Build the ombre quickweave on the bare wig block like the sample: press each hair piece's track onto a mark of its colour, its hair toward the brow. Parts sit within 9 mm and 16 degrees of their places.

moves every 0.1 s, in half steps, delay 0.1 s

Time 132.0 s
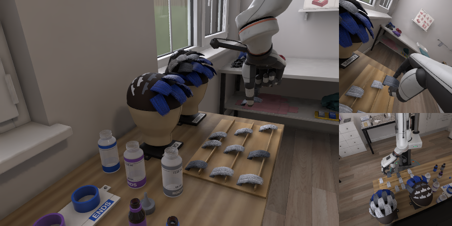C523 R568570438503599511554489583017t521539676i522593677m509562594r486558584l470558576e592430348

R421434500494504506500
R418434500493502507500m500502498r499502498l500501498
R417436501491500508500
R414438501489500511500
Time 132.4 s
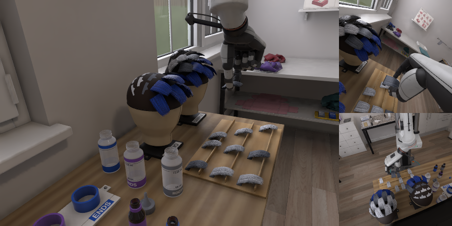C523 R547554437500600507558494581018t521539676i522593677m509564589r486560580l469560573e591429344

R414442501487498513500
R414446501486496514500
R412450503483494517500
R408454501482490518500
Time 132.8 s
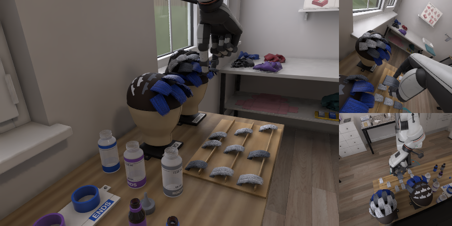C523 R528542437491600498557507582018t521539676i522593677m509564589r485560580l469560572e588430344

R407460500483488520500
R408470498483486520500
R421492497483486520500
R441514494487488518500
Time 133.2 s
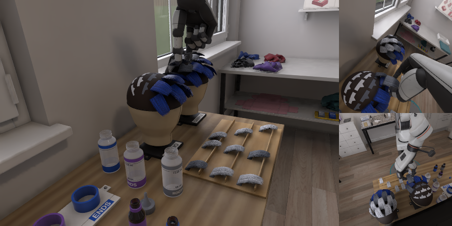C523 R509535436481597485549522585018t521539676i522593677m509564589r485560580l469560572e583433348

R467518496493492513500
R490510496
hold
hold
